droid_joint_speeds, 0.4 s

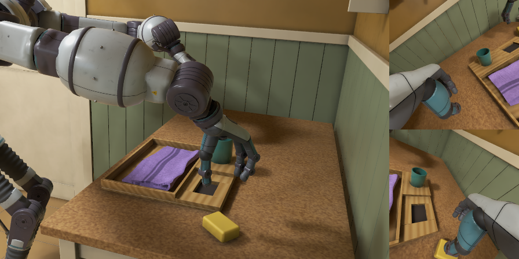R joints -45 107 59 61 130 -52 -49, 755 -731 975, 0 1 -100, 92 40 1, 74, tips 21 11 153, 30 105 155, 5 106 154. L joints 112 16 -82 98 54 -76 59, 740 -183 1015, 0 0 -100, -91 41 0, 27, tips 21 -34 153, 30 -81 154, 6 -82 154. Torso joints 433. Base. Camera 565 -1502 1362, 14 93 -33, 99 -13 6

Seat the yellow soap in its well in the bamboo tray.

[-0.34, 0.10, 0.09, -0.41, 0.40, -0.09, -0.55, 0.38, 0.000, 0.000, 0.000, 0.000, 0.000, 0.000, 0.000, 0.000, 0.000, 0.00, 0.01, 0.00, 0.01, 0.00, 0.00, 0.00, 0.77, 0.000, 0.000, 0.000, 0.000, 0.000, 0.000, 0.000, 0.000, 0.000, 0.000, 0.000, 0.000, 0.000]
